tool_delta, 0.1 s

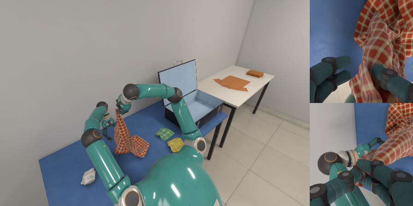R -207 508 693, -41 77 49, 50 64 -58, 0, tips 0 -6 145, 12 2 146, -12 4 147. L -310 787 744, 20 95 -23, 77 0 64, 28, tips 0 23 146, 12 -22 146, -12 -22 146. Base. Camera 1011, -1 56 83, 100 1 0

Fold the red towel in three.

R500500500500500500500t500530479i500474484m500473483 L494494502500500500501t500500500i500499500m500499500 B500500500
